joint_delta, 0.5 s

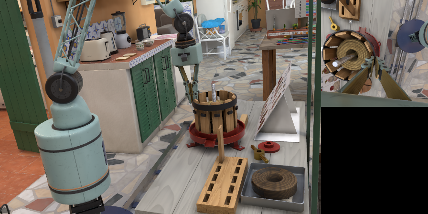R joints 16 21 129 -2 27 -64, 565 -163 212, 3 -3 -100, -76 64 -4, 5. Torso joints 42. Base. Camera 13 -1497 690, 27 91 -33, 94 -32 -13

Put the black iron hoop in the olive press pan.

R496508517489468515495
